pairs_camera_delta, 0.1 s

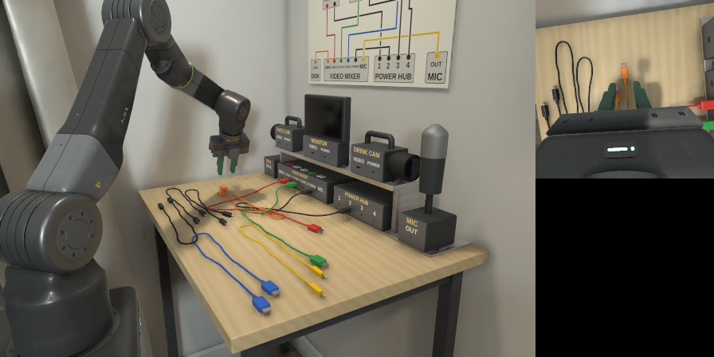R -130 -28 1220, -16 75 64, 91 -14 40, 31. Base. Camera 375, -3 -96 -27

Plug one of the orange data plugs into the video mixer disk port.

position x=+0 y=+4 z=+1 rotation rx=+0.0 ry=-0.3 rz=+0.1 | base forward=+0 left=+0 turn_left=+0.0
